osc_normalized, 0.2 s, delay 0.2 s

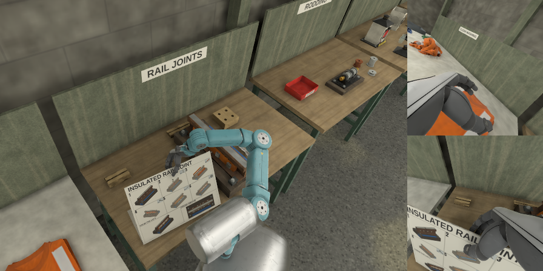R 486 -251 249, -7 59 -80, 81 -44 -39, 29, tips 15 25 124, 24 69 125, 6 69 125. L 548 332 181, 62 -74 -26, -77 -64 0, 72, tips 15 -3 125, 24 -90 125, 6 -90 125. Base. Camera 59 381 1329, 28 -61 -74, -86 -50 8

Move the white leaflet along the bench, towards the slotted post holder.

[0.054, -0.035, 0.115, -0.001, -0.006, 0.000, -0.40, 0.000, -0.055, 0.000, 0.000, 0.055, 0.000, 0.000, 0.055, 0.000, 0.000, 0.000, 0.000, 0.000, 0.000, 0.000, -0.50, 0.000, 0.000, 0.000, 0.000, 0.000, 0.000, 0.000, 0.000, 0.000, 0.000, 0.000, 0.000]
